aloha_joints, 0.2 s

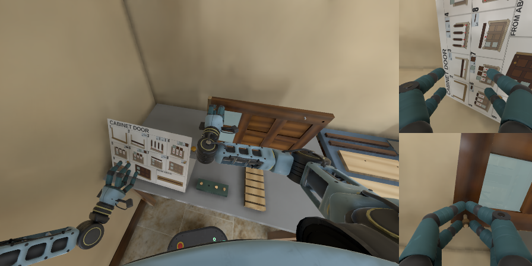R joints 45 32 -74 114 -36 -100 -105, 553 -161 1088, 91 -41 -5, -12 -14 -98, 0, tips 19 -6 130, 19 7 130, -19 14 131, -19 -12 131. L joints 51 75 -121 115 89 65 -32, 412 247 936, 92 -38 0, 0 0 -100, 66, tips 18 41 131, 19 -41 131, -19 -41 131, -19 41 131. Torso joints 768. Base. Camera 129 -11 1463, 63 -10 -77, -16 -99 0
[0.884, 1.305, -2.105, 2.001, 1.560, 1.139, -0.560, 0.59, 0.018, 0.041, 0.131, 0.019, -0.041, 0.131, -0.019, -0.041, 0.131, -0.019, 0.041, 0.131, 0.791, 0.560, -1.295, 1.997, -0.625, -1.742, -1.832, 0.00, 0.019, -0.006, 0.130, 0.019, 0.007, 0.130, -0.019, 0.014, 0.131, -0.019, -0.012, 0.131, 0.768, 0.000, 0.000, 0.000]

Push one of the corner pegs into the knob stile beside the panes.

[0.884, 1.305, -2.104, 2.001, 1.560, 1.139, -0.560, 0.59, 0.018, 0.041, 0.131, 0.019, -0.041, 0.131, -0.019, -0.042, 0.131, -0.019, 0.041, 0.131, 0.795, 0.565, -1.288, 1.982, -0.616, -1.722, -1.826, 0.00, 0.019, -0.004, 0.130, 0.019, 0.005, 0.129, -0.019, 0.008, 0.129, -0.019, -0.007, 0.129, 0.768, 0.000, 0.000, 0.000]
